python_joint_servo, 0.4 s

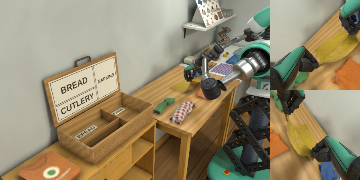R joints 88 53 -99 122 46 -55 57, 460 -84 901, 1 1 -100, 90 43 1, 0, tips 16 44 124, 24 49 125, 4 50 127, -13 47 122, -28 49 109. L joints 51 50 -56 126 37 -80 53, 456 114 923, -1 0 -100, -98 19 1, 0, tips 15 -40 125, 17 -49 125, 4 -48 126, -13 -47 122, -28 -49 109. Torso joints 271. Base. Camera -218 1688 1712, 53 -71 -46, -80 -59 0
right.servo_j([1.531, 0.929, -1.727, 2.127, 0.811, -0.960, 1.003])
right.gripper.move(0.000)
right.move_thumb(0.016, 0.044, 0.124)
right.move_index(0.024, 0.049, 0.125)
right.move_middle(0.004, 0.050, 0.127)
right.move_ring(-0.013, 0.047, 0.122)
right.move_little(-0.028, 0.049, 0.109)
left.servo_j([0.889, 0.874, -0.983, 2.197, 0.645, -1.401, 0.922])
left.gripper.move(0.000)
left.move_thumb(0.015, -0.040, 0.125)
left.move_index(0.017, -0.049, 0.125)
left.move_middle(0.004, -0.048, 0.126)
left.move_ring(-0.013, -0.047, 0.122)
left.move_little(-0.028, -0.049, 0.109)
torso.move(0.271)
base.move(0.000, 0.000, 0.000)

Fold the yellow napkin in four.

right.servo_j([1.513, 0.894, -1.718, 2.062, 0.791, -0.957, 1.031])
right.move_thumb(0.018, 0.064, 0.114)
right.move_index(0.020, 0.038, 0.120)
right.move_middle(0.005, 0.041, 0.122)
right.move_ring(-0.013, 0.048, 0.122)
left.servo_j([0.927, 0.818, -1.003, 2.047, 0.669, -1.316, 0.829])
left.move_thumb(0.018, -0.066, 0.114)
left.move_index(0.019, -0.036, 0.119)
left.move_middle(0.005, -0.041, 0.122)
left.move_little(-0.027, -0.049, 0.109)
